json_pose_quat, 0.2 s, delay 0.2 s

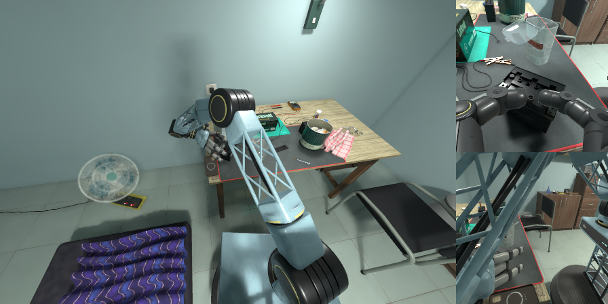R 666 251 852, -1 -93 -37, -100 0 2, 14, tips 0 -19 158, 30 109 168, 0 19 161, -30 109 169. Base. Head 2 48. Camera 19 207 1498, 67 2 -74, 3 -100 0
{"arm": {"position": [0.666, 0.251, 0.852], "rotation": [0.401, 0.591, -0.581, 0.390], "gripper": 0.014, "thumb": [0.000, -0.019, 0.158], "index": [0.030, 0.109, 0.168], "middle": [0.000, 0.019, 0.161], "ring": [-0.030, 0.109, 0.169]}, "base": [0.000, 0.000, 0.000], "head": [0.034, 0.839]}

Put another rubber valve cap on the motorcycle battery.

{"arm": {"position": [0.666, 0.248, 0.861], "rotation": [0.242, 0.671, -0.664, 0.223], "gripper": 0.011, "thumb": [0.000, -0.018, 0.158], "index": [0.030, 0.123, 0.158], "middle": [0.000, 0.016, 0.160], "ring": [-0.030, 0.123, 0.157]}, "head": [0.035, 0.839]}
